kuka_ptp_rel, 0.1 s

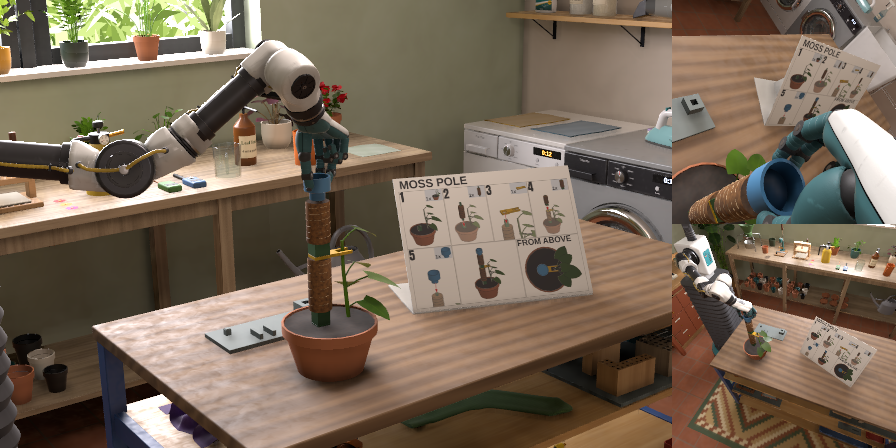R joints 71 35 54 40 -101 -38, 569 -496 1228, 0 -2 -100, 91 41 -1, 42, tips 16 18 124, 24 75 125, 6 75 125, -10 40 63, -21 39 57. Torso joints 442. Base. Camera -529 -1811 1636, 63 73 -28, 75 -66 -2

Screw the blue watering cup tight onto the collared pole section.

PTP_REL {A1 -3.05, A2 -0.95, A3 5.25, A4 -5.64, A5 0.78, A6 10.58}
GRIP(27.2)
